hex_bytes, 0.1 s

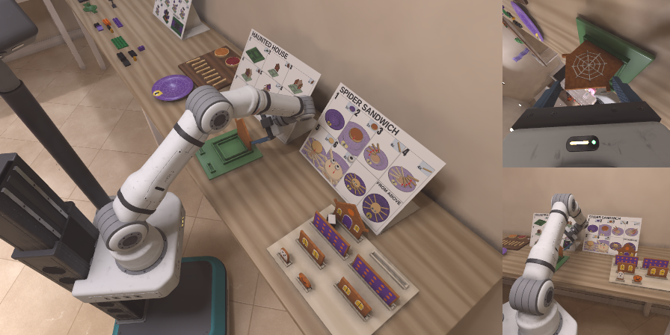R -46 806 826, -82 54 18, 33 71 -63, 99. Base. Camera 912, -4 78 62, 100 5 0

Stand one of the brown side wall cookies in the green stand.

7F680977580080080075C800800800
